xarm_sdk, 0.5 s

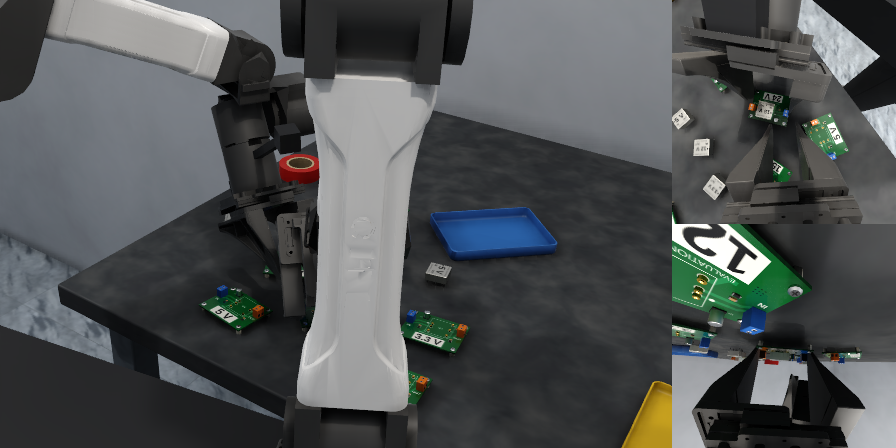R 370 -158 18, 62 44 -65, -58 82 1, 64. L 385 -107 53, -33 -44 -83, -80 60 0, 31. Camera -272 -418 520, 81 32 -49, 39 -92 4
right.set_servo_cartesian([369.9, -157.8, 17.8, 179.2, 49.4, -145.5])
right.set_gripper_position(723)
left.set_servo_cartesian([384.8, -106.8, 52.7, -179.7, -33.4, -127.1])
left.set_gripper_position(348)

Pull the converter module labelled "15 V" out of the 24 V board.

right.set_servo_cartesian([361.1, -151.2, 13.5, 179.6, 50.8, -126.7])
right.set_gripper_position(610)
left.set_servo_cartesian([378.7, -136.9, 39.3, -179.8, -33.5, -127.2])
